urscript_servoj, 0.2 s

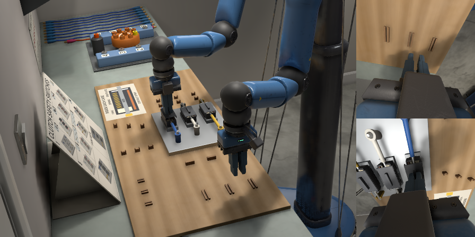R joints -32 18 89 0 -107 -59, 474 28 88, 0 0 -100, 100 1 0, 5. L joints 37 5 108 0 -113 -125, 380 442 94, 0 0 -100, -100 -3 0, 13. Torso joints 782. Base. Camera 754 1453 890, -19 -84 -50, -96 26 -8
servoj([-0.5545, 0.3199, 1.5506, -0.0016, -1.8735, -1.0259]) # right
rq_move(242) # right
servoj([0.6447, 0.0868, 1.8838, -0.0023, -1.9690, -2.1851]) # left
rq_move(221) # left
set_torso([0.782])
set_base([0.000, 0.000, 0.0000])

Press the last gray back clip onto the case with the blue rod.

servoj([-0.5549, 0.3207, 1.5495, -0.0018, -1.8734, -1.0256]) # right
rq_move(255) # right
servoj([0.6439, 0.0882, 1.8816, -0.0040, -1.9678, -2.1848]) # left
set_base([0.000, 0.000, 0.0001])
